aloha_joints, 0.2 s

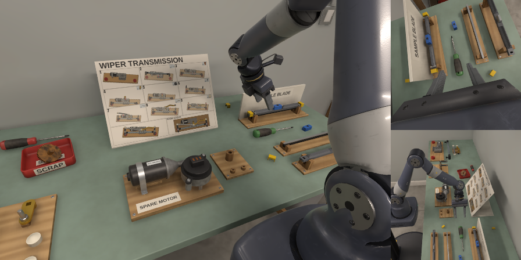R joints 5 36 88 -40 59 -74, 513 -164 1018, 1 -55 -83, -100 -2 0, 54. Torso joints 550. Base. Camera -22 348 1359, 75 -35 -56, -40 -92 4
[0.091, 0.630, 1.532, -0.694, 1.033, -1.299, 0.49, 0.550, 0.000, 0.000, 0.000]

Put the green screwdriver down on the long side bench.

[0.096, 0.623, 1.525, -0.674, 1.040, -1.320, 0.49, 0.550, 0.000, 0.000, 0.000]
